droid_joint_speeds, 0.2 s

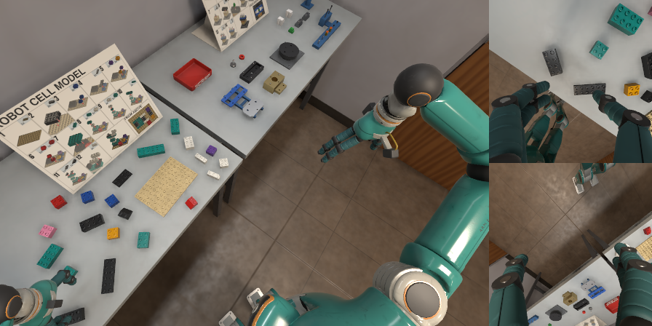R joints 104 102 -59 110 119 -112 -28, 333 -383 344, 1 0 -100, 40 92 0, 126, tips 0 -75 146, 12 74 147, -12 74 147. L joints 90 84 -79 96 -80 82 -5, 473 374 125, 0 0 -100, 80 -60 0, 65, tips 0 43 146, 12 -39 147, -12 -39 147. Torso joints 474. Base. Camera 289 74 875, 28 -35 -89, -60 -79 12

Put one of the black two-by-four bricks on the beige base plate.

[0.00, 0.00, 0.00, 0.00, 0.00, 0.00, -0.01, 0.00, 0.000, 0.000, 0.000, 0.000, 0.000, 0.000, 0.000, 0.000, 0.000, -0.38, 0.20, -0.11, 0.01, -0.11, -0.45, 0.54, 0.54, 0.000, -0.018, 0.000, 0.000, 0.017, 0.004, 0.000, 0.017, 0.004, 0.000, 0.000, 0.000, 0.00]
